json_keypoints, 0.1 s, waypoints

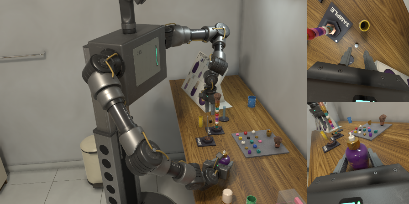R 496 4 39, 5 97 -24, 100 -5 0, 58. L 290 378 72, 0 0 -100, -89 45 0, 36. Base. Camera 821 -1089 907, -47 76 -44, 87 50 -7
{"right": {"points": [490.2, -112.5, 67.8, 457.0, 5.8, 39.1, 534.9, 1.9, 39.1]}, "left": {"points": [289.8, 378.1, 192.5, 264.9, 391.0, 72.4, 315.2, 365.3, 72.5]}, "base": [0.0, 0.0, 0.000]}

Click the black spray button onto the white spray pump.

{"right": {"points": [491.9, -112.0, 68.4, 464.1, 5.3, 38.5, 528.1, 3.0, 38.5]}, "left": {"points": [290.7, 377.7, 187.5, 265.8, 390.7, 67.5, 315.9, 364.8, 67.6]}, "base": [-0.2, 0.0, -0.001]}
